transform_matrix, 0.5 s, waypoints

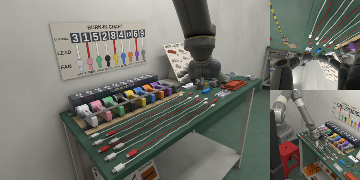R 352 -297 114, -9 -67 -74, 99 -11 -2, 16, tips 0 -21 158, 30 125 157, 0 19 160, -30 125 157. Base. Camera 325 423 341, 45 -83 -33, -89 -45 -7
matrix: 0.071 0.994 -0.086 0.352 0.735 -0.110 -0.669 -0.297 -0.674 -0.015 -0.739 0.114; gripper: 0.016; thumb: 0.000 -0.021 0.158; index: 0.030 0.125 0.157; middle: 0.000 0.019 0.160; ring: -0.030 0.125 0.157
base: 0.000 0.000 0.000

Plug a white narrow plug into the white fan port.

matrix: 0.373 0.928 -0.025 0.329 0.863 -0.356 -0.358 -0.315 -0.341 0.112 -0.933 0.017; thumb: 0.000 -0.020 0.157
